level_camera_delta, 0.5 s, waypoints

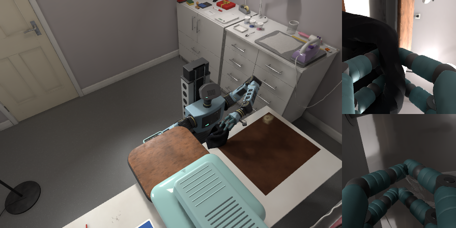R -175 1500 518, 18 0 -98, 21 98 4, 0, tips 16 4 128, 19 12 134, -19 4 132, -19 -5 132. L 253 1142 880, -78 20 -59, -15 -98 -12, 1, tips 18 0 128, 19 -16 129, -19 -18 130, -19 0 128. Camera 1991, -6 74 67, 100 7 0

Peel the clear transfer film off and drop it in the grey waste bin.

R500500500t502516489i500458471m500464472r500534474 L500500500500500500499t500485491i500528485m500529484r500475482
